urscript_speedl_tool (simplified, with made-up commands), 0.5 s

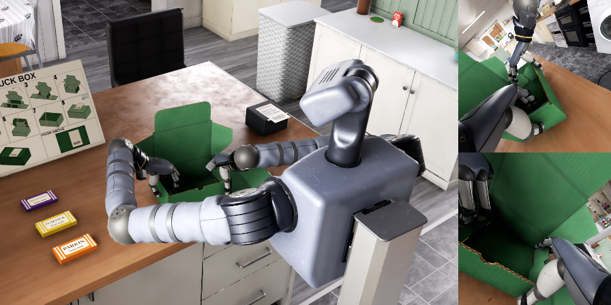R 37 1142 1484, -7 99 14, -41 -16 90, 96, tips 15 -11 122, 21 106 123, 5 110 123, -13 106 121, -28 103 103. L -128 1131 1404, 12 99 7, -87 14 -47, 30, tips 15 -25 125, 24 -70 125, 7 -70 125, -9 -41 64, -21 -39 58. Base. Camera 2129, 3 57 82, 100 -6 0

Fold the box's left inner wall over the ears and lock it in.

right: speedl(in_tool([0.000, -0.002, -0.002, 0.00, 0.00, 0.00]), a=5)
right: rq_move(6)
right: set_thumb([-0.001, 0.014, 0.005])
right: set_index([0.000, -0.007, 0.003])
right: set_middle([0.000, -0.007, 0.003])
right: set_ring([-0.001, -0.005, 0.000])
right: set_little([0.001, -0.004, 0.001])
left: speedl(in_tool([0.000, 0.000, 0.000, 0.00, 0.00, 0.00]), a=5)
left: rq_move(181)
left: set_thumb([0.000, 0.000, 0.000])
left: set_index([0.000, 0.000, 0.000])
left: set_middle([0.000, 0.000, 0.000])
left: set_ring([0.000, 0.000, 0.000])
left: set_little([0.000, 0.000, 0.000])
set_base([0.000, 0.000, 0.000])
